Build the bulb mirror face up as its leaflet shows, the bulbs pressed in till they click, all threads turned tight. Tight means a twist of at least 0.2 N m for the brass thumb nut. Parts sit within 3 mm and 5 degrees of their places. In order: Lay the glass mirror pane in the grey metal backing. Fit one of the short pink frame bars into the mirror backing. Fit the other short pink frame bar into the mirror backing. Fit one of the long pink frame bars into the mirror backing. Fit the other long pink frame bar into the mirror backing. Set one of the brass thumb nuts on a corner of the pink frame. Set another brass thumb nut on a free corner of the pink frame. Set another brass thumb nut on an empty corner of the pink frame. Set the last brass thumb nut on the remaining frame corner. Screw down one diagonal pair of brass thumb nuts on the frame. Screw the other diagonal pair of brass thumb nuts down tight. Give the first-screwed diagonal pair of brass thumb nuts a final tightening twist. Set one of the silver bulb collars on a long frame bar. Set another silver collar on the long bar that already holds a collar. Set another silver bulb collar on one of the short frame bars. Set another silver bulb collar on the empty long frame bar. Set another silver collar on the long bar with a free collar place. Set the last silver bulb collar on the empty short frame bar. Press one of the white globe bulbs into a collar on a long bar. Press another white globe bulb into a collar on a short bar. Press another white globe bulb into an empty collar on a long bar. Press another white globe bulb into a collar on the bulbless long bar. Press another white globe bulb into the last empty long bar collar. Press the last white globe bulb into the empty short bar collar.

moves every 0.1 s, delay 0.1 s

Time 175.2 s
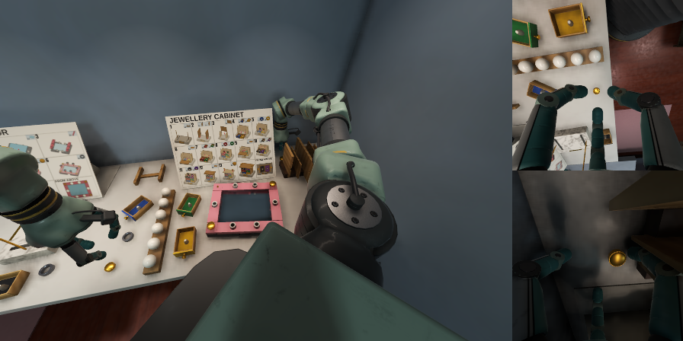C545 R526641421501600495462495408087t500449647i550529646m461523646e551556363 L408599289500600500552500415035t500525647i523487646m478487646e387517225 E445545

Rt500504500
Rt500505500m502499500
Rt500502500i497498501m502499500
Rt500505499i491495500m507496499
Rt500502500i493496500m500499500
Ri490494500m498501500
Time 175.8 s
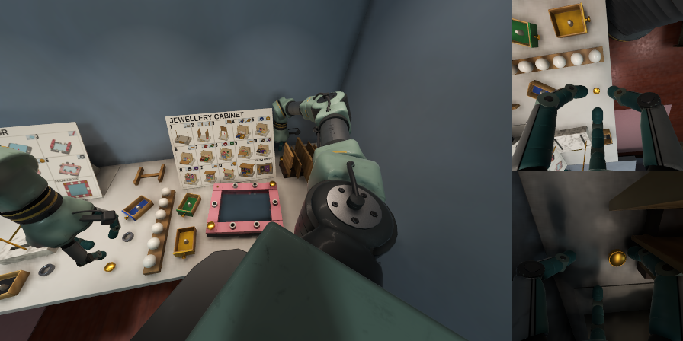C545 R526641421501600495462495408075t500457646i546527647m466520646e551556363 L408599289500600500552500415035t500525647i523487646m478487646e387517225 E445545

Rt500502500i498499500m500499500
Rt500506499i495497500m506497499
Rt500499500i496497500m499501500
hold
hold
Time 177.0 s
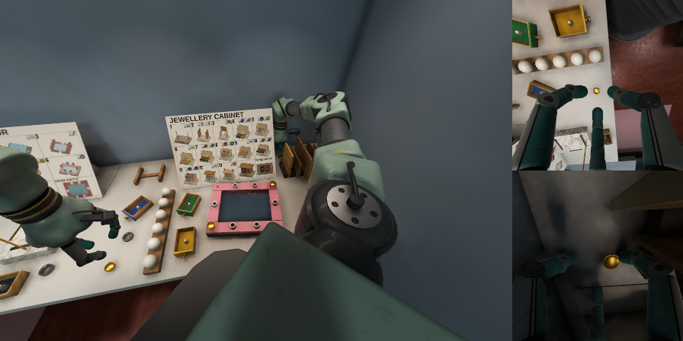C545 R526641421501600495462496407070t500457647i538522647m463521646e552556363 L408599289500600500552500415035t500525647i523487646m478487646e387517225 E445545

Rt500512500i501500500m510494500
R500499498t500505500i498498499m503498500
Rt500503499i490494498m504498499
Rt500506498i485491497m507496498
Rt500508498i485492497m510494497
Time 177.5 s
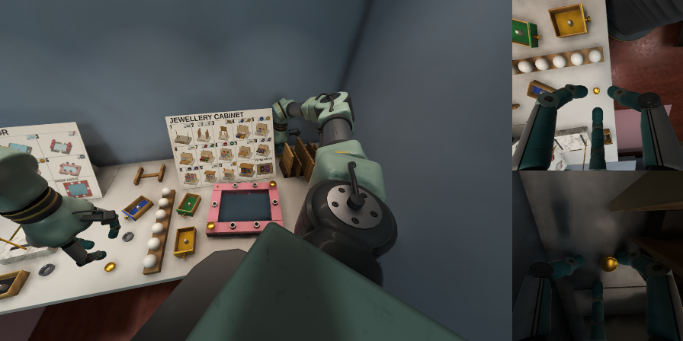C545 R527642421501600497463498407051t500469646i533519646m473516646e553556362 L408599289500600500552500415035t500525647i523487646m478487646e387517225 E445545

Rt500507498i489494497m509495497
Rt500506499i492496498m507496498
Rt500505499i494497499m505497499
Rt500503500i497498500m502499500
Rt500502500i497498500m503498500
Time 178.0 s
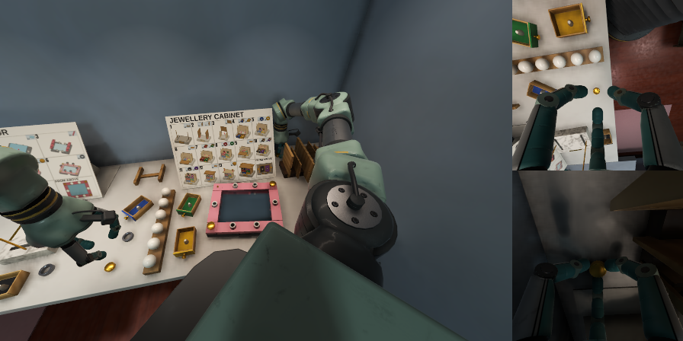C545 R526642421501600497463498407023t500480644i517510643m484509643e553556362 L408599289500600500552500415035t500525647i523487646m478487646e387517225 E445545

Rt500502500i497498499m503498499
Rt500504499i495497498m505497498
Rt500505499i494497498m506497498
hold
Ri494497498
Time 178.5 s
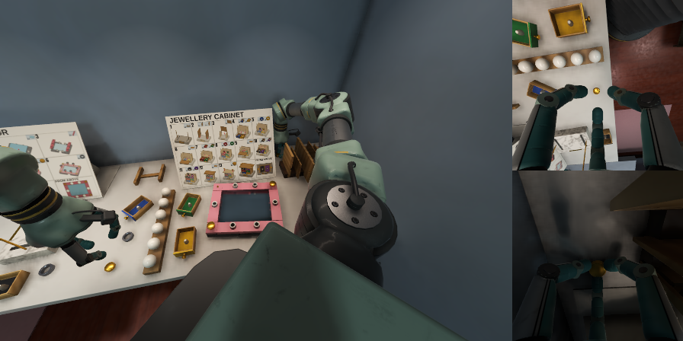C545 R526642421501600497463498407021t500481644i517509644m485508644e553556362 L408599289500600500552500415035t500525647i523487646m478487646e387517225 E445545

hold
hold
R501490498 L496503498500492500500
R501480499 L492507498500485500500
R502471499501501501500 L489510498500478500500
R502465498m506498498 L488511498500476500500
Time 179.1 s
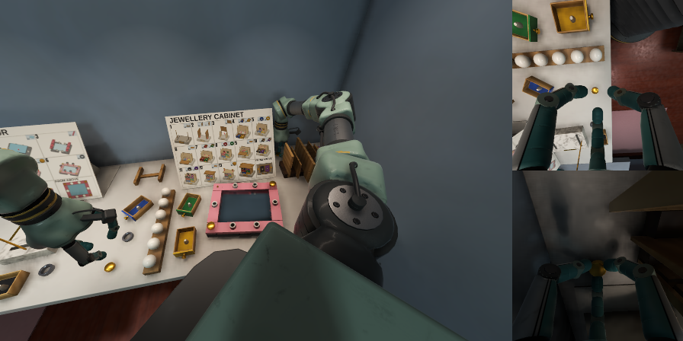C545 R527639421501600497463498407021t500481645i516509644m485508644e554555362 L407600289500600500560500420035t500525647i523487646m478487646e386518225 E445545

R502461498 L488511499500476500500
R503458498 L488511499500476500500
R505455498 L487511499501476500500
R508454498i493497497 L487512498501475500500
R512452497 L487512498500475500500
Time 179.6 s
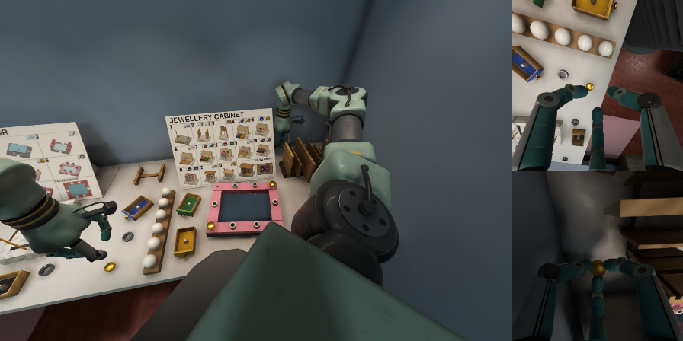C545 R528624421500600498462498407021t500481645i517509644m485509644e559551360 L401605290500600500583500444035t500525647i523487646m478487646e385521225 E445545

R515451495 L488512498500475500500
R518453487 L488512499500476500500
R520455478 L489512499500476501500
R521457470 L489512498500476501500
R520460467 L489512498500475500500
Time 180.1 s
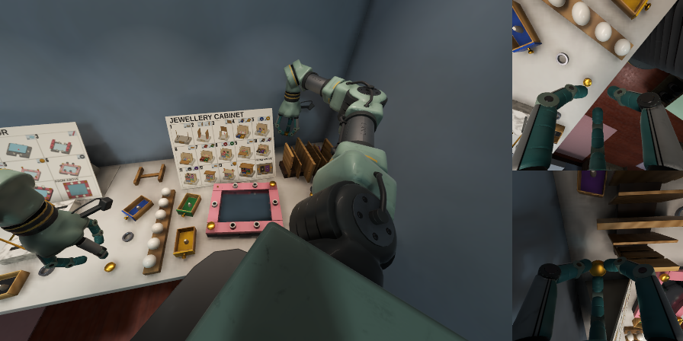C545 R534606417500600498462498407021t500481645i516509644m485509644e567550357 L397610290500600500597500476035t500525647i523487646m478487646e383526224 E445545

R515471474 L488512498500475500500
L488513498500475500500
L488513499500476500500
L489513499501476500500
R500498498 L490513499501476500500
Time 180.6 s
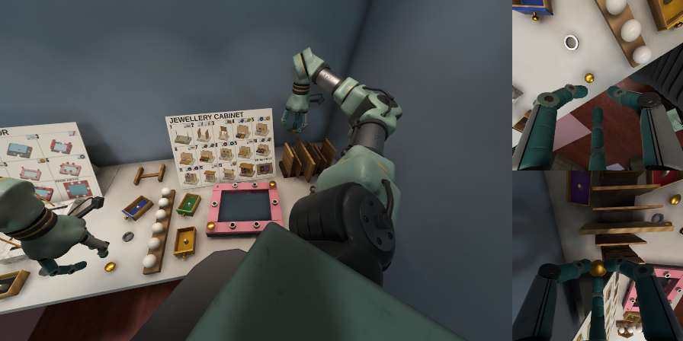C545 R538597410500600498462498407021t500481645i516509644m485509644e575553352 L392616290500600500600500510035t500525647i523487646m478487646e381530225 E445545

L490513499501476501500
L491513498500476500500
L491514498500476500500
L493515499500475500500
Rm506497497 L494516499500476500500
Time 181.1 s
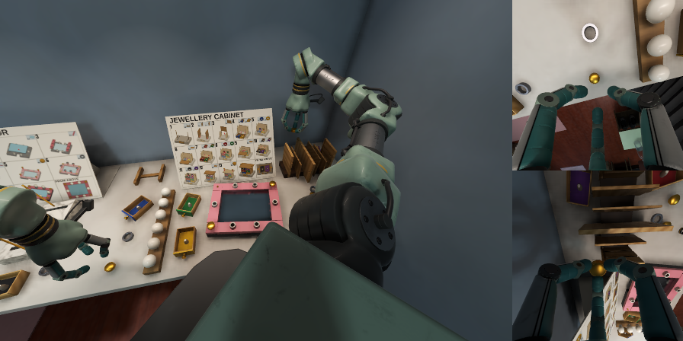C545 R538597410500600498462498407021t500481645i516509644m485509644e575553352 L388622290500600500591500542035t500525647i523487646m478487646e380535224 E445545

L497519499500483500500
L499521498
L500517498
hold
hold
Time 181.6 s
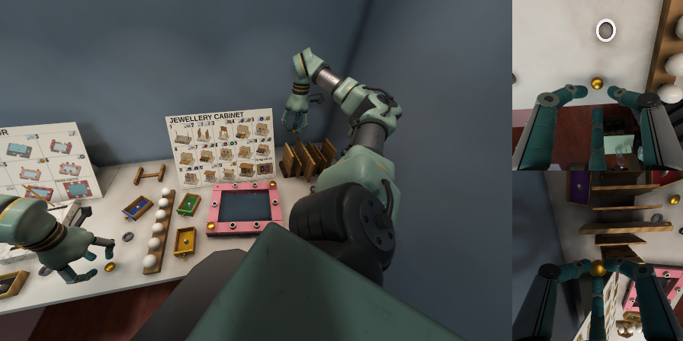C545 R539597410500600498462498407021t500481645i516509644m485509644e575553352 L386630290500600500581500558035t500525647i523487646m478487646e380541225 E445545

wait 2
E502500
E517501
E545504
Rm506498497 E580507
E613510
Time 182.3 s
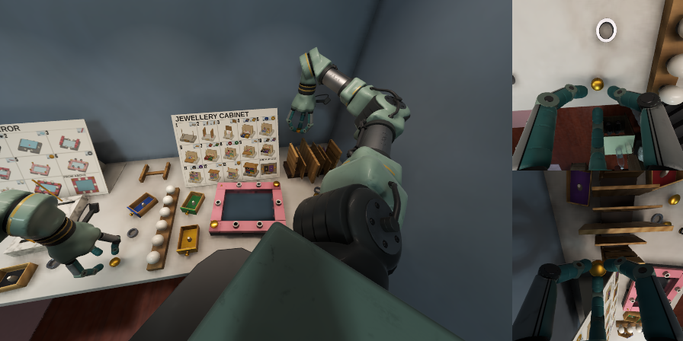C546 R548597407500600498457498410021t500481645i516509644m485509644e581553348 L390630296500600500584500554035t500525647i523487646m478487646e379542232 E448545

E635512
E642513
E634512
E611510
E576507
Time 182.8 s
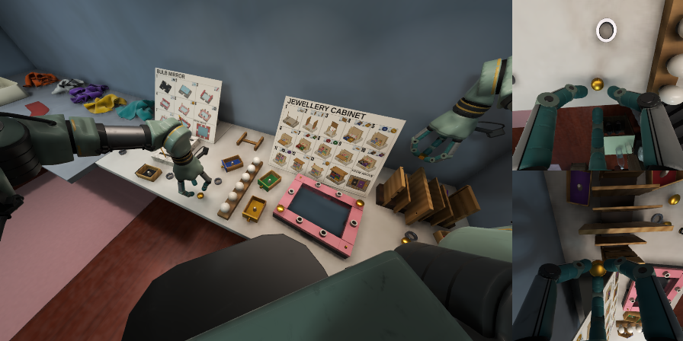C549 R651596333498600498409498459021t500481645i516509644m485509644e638552266 L458628350500600500599500486035t500525647i523487646m478487646e408540308 E488549

hold
hold
hold
hold
hold
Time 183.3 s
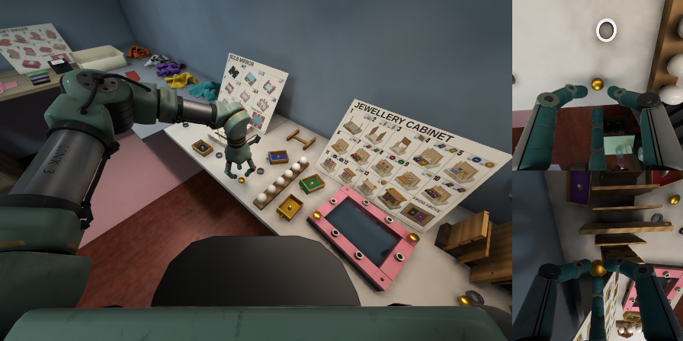C550 R668596301498600499403498478021t500481645i516509644m485509644e642551238 L482628356500600500594500467035t500525647i523487646m478487646e425540324 E500550

hold
L499501499
L500511499
L500522500
L500527500
L500525500501500500500
L499521499
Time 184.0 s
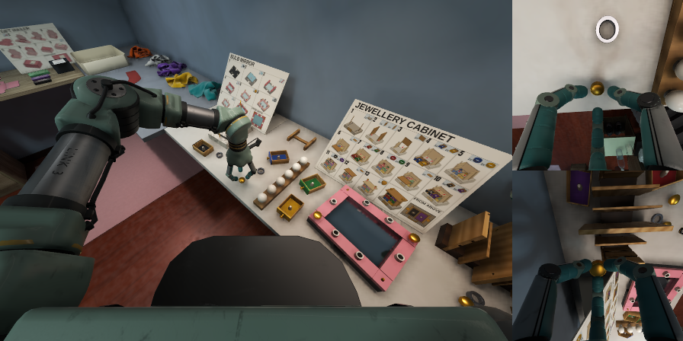C550 R668596300498600499403498478021t500481645i516509644m485509644e642551237 L483634356500600499594500467035t500525647i523487646m478487646e427544325 E500550

L499517498
L499511498
L499505499
hold
Lt500496500i497501500m503502500
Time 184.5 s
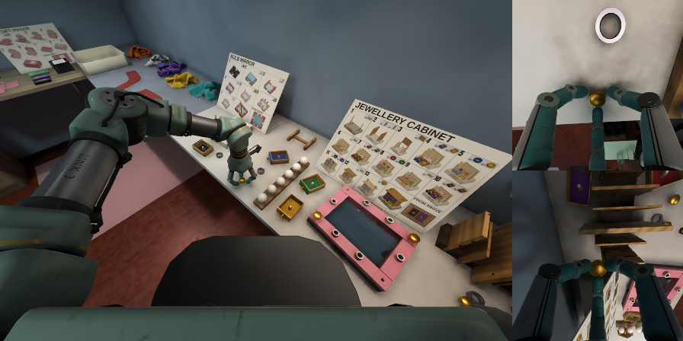C550 R668595300498600499403498478021t500481645i516509644m485509644e642551237 L483640356500600500594500467035t500525647i523487646m478487646e428548325 E500550

Lt500495500i496502500m504502500
Lt500495500
Lt500495500i496502500m504502500
Lt500495500i496502500m504502500
Lt500495500i496502500m504502500
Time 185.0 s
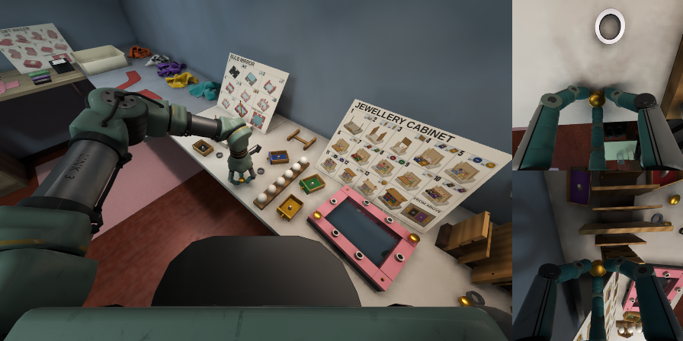C550 R668596300498600499403498478021t500481645i516509644m485509644e642551238 L483640356500600500594500467025t500520647i518490646m482490646e427548325 E500550

Lt500499500i496502500m499500500
Lt500497498i496502498m504502498
Ri493498497 Lt500493497i493504496m508505496
Lt500490495i490506494m512507494
Lt500491496
Ri493497497 Li490506495
Lm510505495
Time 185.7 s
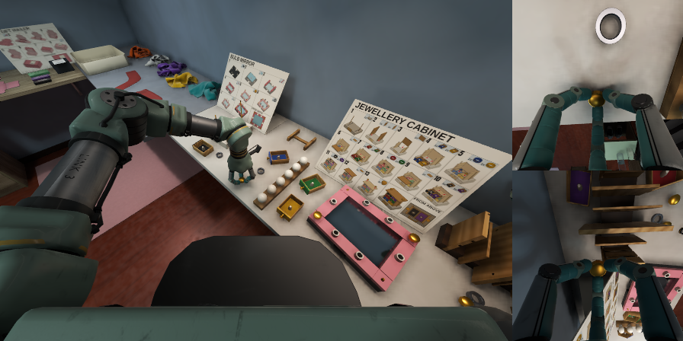C550 R668595300498600499403498478021t500482645i516510644m485509644e642551237 L483640356500600500594500467020t500517646i516491646m484491646e427548325 E500550

hold
hold
R478493504 L499485499
R456488510 L499468499
R437484515 L499446499
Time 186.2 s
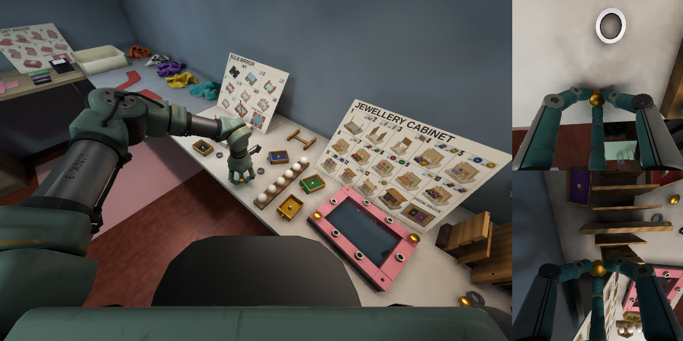C550 R666595301498600499402498478021t500482645i516510644m485509644e642551237 L482639356500600500594500467020t500517646i516491646m484491646e427546325 E500550

R431482517 L499433499
R430482517 L499426499
R430483517 L500424498
R430483517 L500423498
R431483517 L499427498
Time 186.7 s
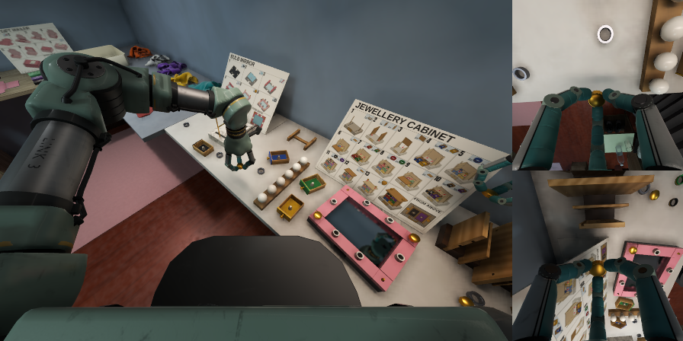C550 R639589309499600499402499478021t500482645i516510644m485509644e642548242 L483613356500600501594500467020t500517646i516491646m484491646e424528322 E500550

R430483517e493475532 L499446498
R430483517i493496497e492473535 L499469498
R430482517e489471539
R431482517e486473543
R431483518m506498498e484476545
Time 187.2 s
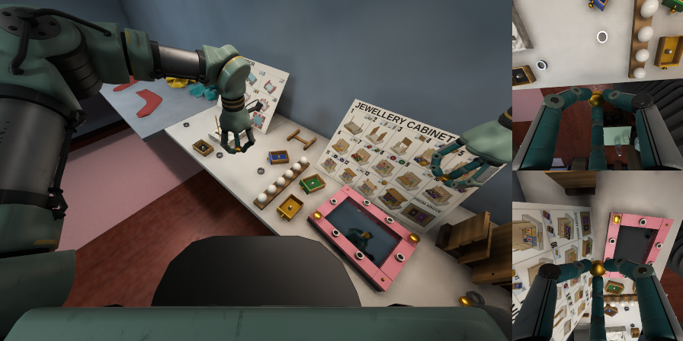C550 R614583316499600499403499478021t500482645i516510644m485509644e640540252 L483596356500600500594500467020t500517646i516491646m484491646e424520319 E500550

R431483517
R430483517500500501500 L499499499
R430483517i493497497
R430483517
R430483517
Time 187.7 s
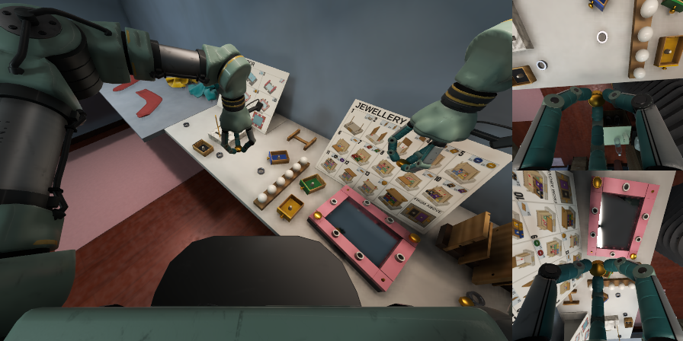C550 R587577323499600499403499478021t500482645i516510644m485509644e632531271 L483596356500600500594500467020t500517646i516491646m484491646e424520319 E500550

R430483518
R434484516
R452488511
R473493505
hold
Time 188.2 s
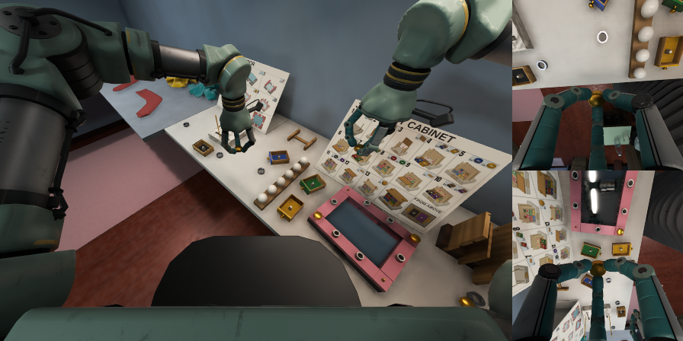C550 R561571330499600498403498478021t500482645i516510644m485509644e618524290 L483596356500600500594500467020t500517646i516491646m484491646e425520319 E500550

hold
hold
hold
hold
hold
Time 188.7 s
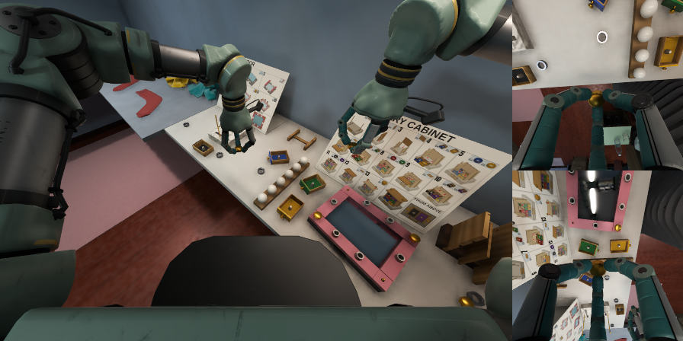C550 R559571331498600498403498478021t500482645i516510644m485509644e616524292 L483596356500600500594500467020t500517646i516491646m484491646e425520319 E500550

R498499500 L498499499
L498499499
hold
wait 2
B500502493
B501504479
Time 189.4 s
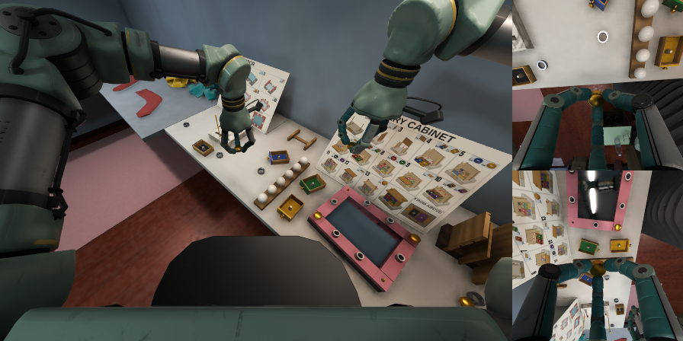C550 R559571331498600498403498478021t500482645i516510644m485509644e616524292 L483596356500600500594500467020t500517646i516491646m484491646e425520319 E500550

B502508463
Rt501503499 B504510449
Rm507498497 B504513438
B505515429
Lt500493497i489506494 B505516424
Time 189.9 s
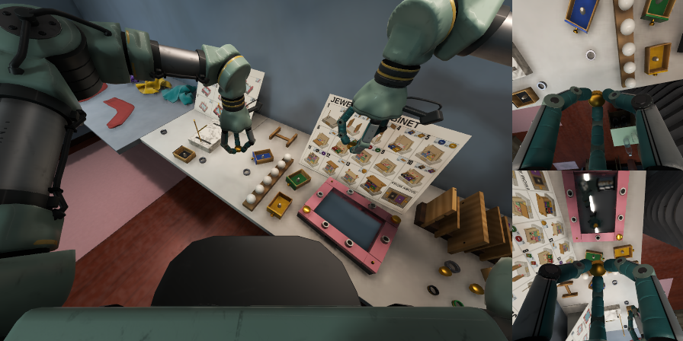C550 R559571331498600498403498478021t500481645i516510644m485509644e616524292 L483596356500600500594500467020t500517646i516491646m484491646e424520319 E500550

B506516422
B505515424
B505514429
Rm506497497 B504513437
B503511449
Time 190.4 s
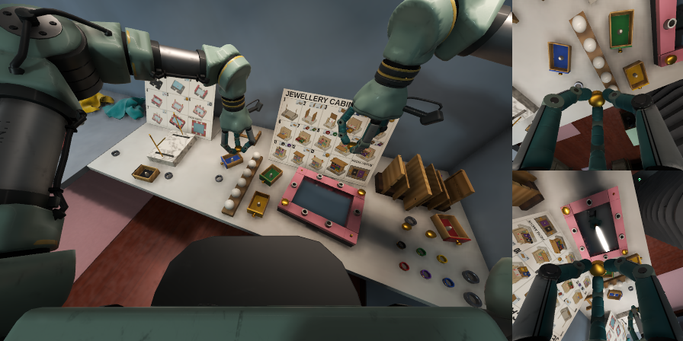C550 R559571331498600499403498478021t500481645i516510644m485509644e616524294 L483596356500600500594500467020t500517646i516491646m484491646e423520317 E500550

B502508463
B501504478
B500502489
B499503487
B499506475
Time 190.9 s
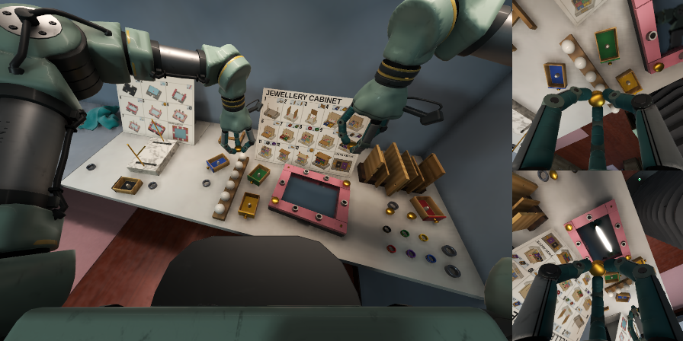C550 R559571331498600499403498478021t500481645i516510644m485509644e616524292 L483596356500600500594500467020t500517646i516491646m484491646e425520319 E500550

B498509458
B498512445
B497514434
B497516427
B496516423
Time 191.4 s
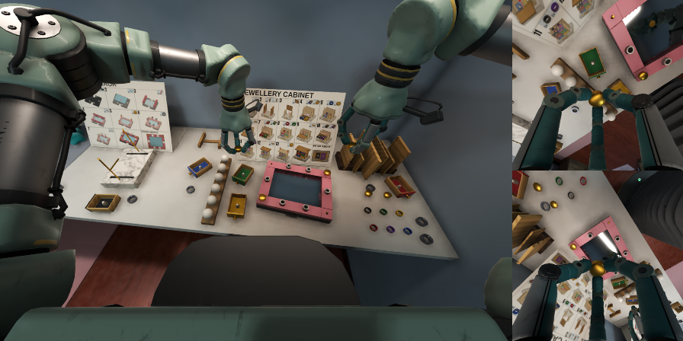C550 R559571331498600498403498478021t500481645i516510644m485509644e615524295 L483596356500600500594500467020t500517646i516491646m484491646e423520317 E500550

B497517423
Ri493496497 B497516426
B497515432
B497512442
Rm506498497 B498510455
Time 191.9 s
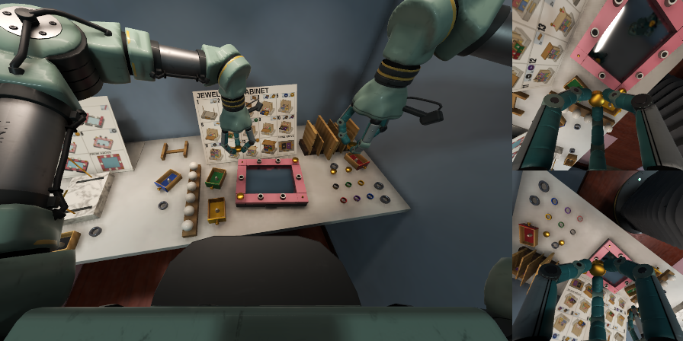C550 R559571331498600499403498478021t500481645i516509644m485509644e617524292 L483596356500600500594500467020t500517646i516491646m484491646e425520319 E500550

B499506469
B499503485
hold
hold
hold
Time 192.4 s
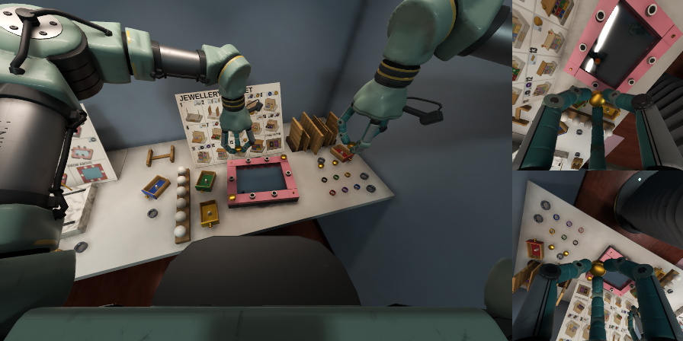C550 R559571331498600498403498478021t500481645i516509644m485509644e616524292 L483596356500600500594500467020t500517646i516491646m484491646e425520319 E500550

L495502504500493500500
L491506509500486500500
L488510514500480500500
L487511515500479500500
L487511515500478500500
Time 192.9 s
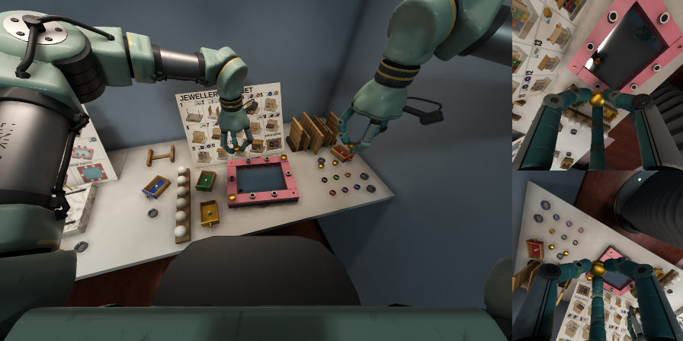C550 R559571331498600498403498478021t500481645i516509644m485509644e616524292 L481599359500600500598500481020t500517646i516491646m484491646e424521319 E500550

L487512515500478500500
L488512514500478500500
Rm506498498 L488512514501478500500
L488513514501478500500
L488514514501478500500
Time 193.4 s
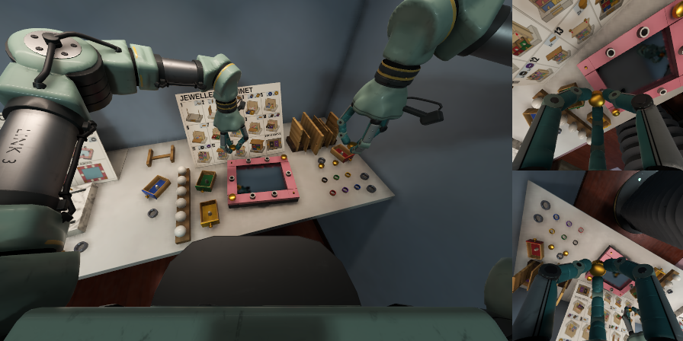C550 R559571331498600498403498478021t500481645i516509644m485509644e616524292 L476605366500600500599500514020t500517646i516491646m484491646e424527321 E500550

Rt501504498 L489515514500478500500
Rt501504498 L489515512500478500500
L491517510500478500500
Rt501503499m506498497 L492518508501479500500
Rt501503499 L495522505501485500500
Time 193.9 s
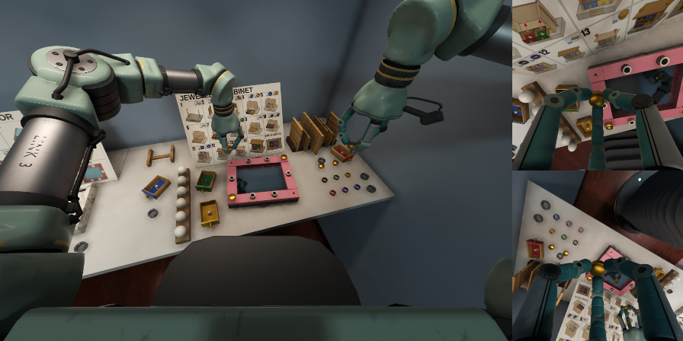C550 R559571331498600498403498478021t500481645i516509644m485509644e616524292 L472611371500600500591500541020t500517646i516491646m484491646e424531322 E500550

Rt501503499 L497522502
Rt501504498i493497497 L499517499
L499509498
L499502499500500499500
Rt501503499
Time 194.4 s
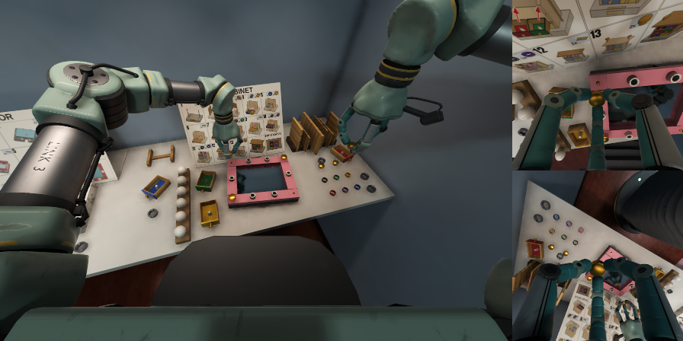C550 R559571331498600498403498478021t500481645i516509644m485509644e616524292 L472618372500600500587500550020t500517646i516491646m484491646e424537323 E500550

Rt501503499
Rt501503499
Rt501504499 L500506498
Rt501504499 L502519498
L503527498
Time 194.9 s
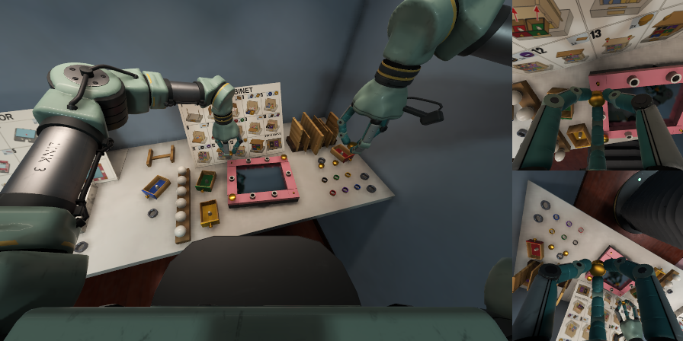C550 R559571331498600498403498478021t500481645i516509644m485509644e616524292 L472619372500600500587500550020t500517646i516491646m484491646e424537323 E500550

Rt501504498 L502526498
Rt501504498 L500521499
Rt501504498 L499516499
L499512498
Lm511504495
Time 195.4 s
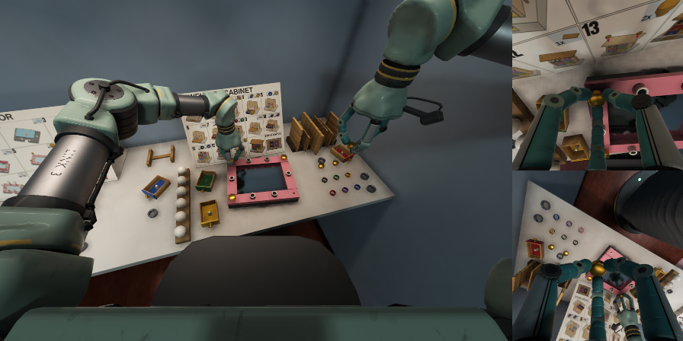C550 R559571331498600498403498478021t500482645i516510644m485509644e616524292 L472629372500600500587500550020t500517646i516491646m484491646e426544324 E500550

hold
hold
L499500499500523500500
L499500499500546500500
L499500499500566500500
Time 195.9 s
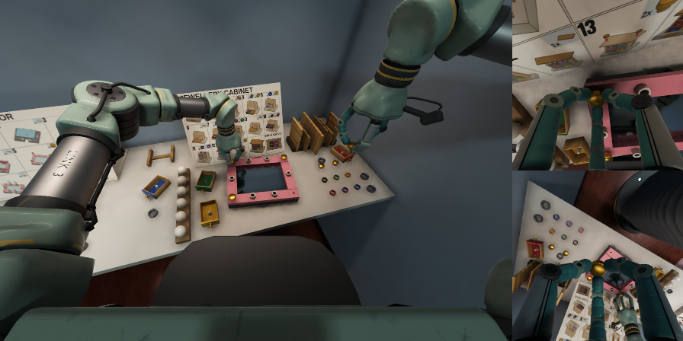C550 R559571331498600499403498478021t500482645i516510644m485509644e616524292 L472629372500600500591500541020t500517646i516490646m485491646e426545324 E500550

L498500499500573500500
L499500499500575500500
L499500499500575500500
L499500499501576500500
L499500499501576500500
